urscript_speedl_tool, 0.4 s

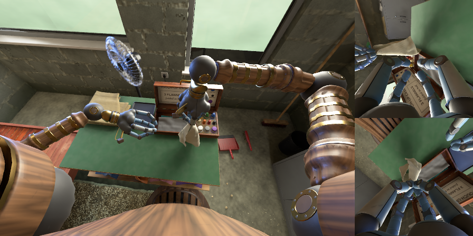R 60 555 346, -6 100 0, -2 -1 100, 1, tips 0 -10 179, 8 0 179, 0 10 180, -14 1 180. L -135 656 351, 85 52 -1, -38 60 -70, 33, tips 0 27 178, 26 0 178, 0 -26 178, -26 0 179. Camera 1709, 0 85 53, 100 0 0

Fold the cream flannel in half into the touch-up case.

speedl(in_tool([0.041, 0.015, -0.096, 0.00, 0.03, 0.00]), a=5) # right
rq_move(255) # right
set_thumb([0.000, 0.000, 0.000]) # right
set_index([0.000, 0.000, 0.000]) # right
set_middle([0.000, 0.000, 0.000]) # right
set_ring([0.000, 0.000, 0.000]) # right
speedl(in_tool([0.006, -0.009, -0.013, 0.07, 0.03, -0.02]), a=5) # left
rq_move(209) # left
set_thumb([0.000, 0.000, 0.000]) # left
set_index([0.004, 0.000, 0.000]) # left
set_middle([0.000, 0.000, 0.000]) # left
set_ring([0.000, 0.000, 0.000]) # left
